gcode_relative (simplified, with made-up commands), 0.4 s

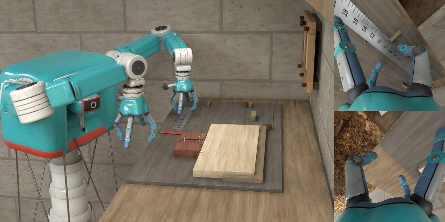R 464 -226 142, 0 1 -100, 96 29 1, 70, tips 0 -42 123, 96 0 108, 0 42 123, -96 0 109. L 322 372 51, 0 1 -100, -96 -28 0, 50, tips 0 32 123, 97 0 108, 0 -32 123, -97 0 108. Base. Camera 1225 -1427 645, -46 84 -29, 88 47 -3

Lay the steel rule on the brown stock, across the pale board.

T1 G91 G1 X0.0 Y0.0 Z0.0 A0.0 B0.0 C0.0 S70.2
T2 G91 G1 X-0.6 Y0.5 Z-13.0 A-0.2 B-0.1 C0.2 S48.2
T2 M100 (thumb) 0.0 -1.5 0.2
T2 M100 (middle) 0.0 1.2 -0.1
